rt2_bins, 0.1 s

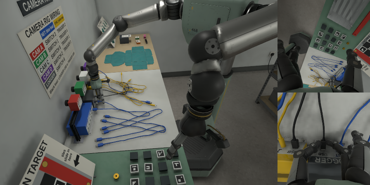R 557 -495 44, 1 1 -100, 48 88 2, 10, tips 0 -15 144, 23 80 144, 0 12 145, -23 78 145. L 644 280 335, 1 0 -100, 94 -33 1, 126, tips 0 76 145, 23 -102 129, 0 -74 147, -23 -102 129. Base. Camera 949 408 791, -51 -60 -62, -73 68 -5

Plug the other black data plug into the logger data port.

0 129 128 128 128 128 128 255 128 128 128 128 126 129 128 128 128 128 127 128 128 128 128 128 128 128 0 128 128 128 128 128 128 128 128 128 128 128 128 128 128 128
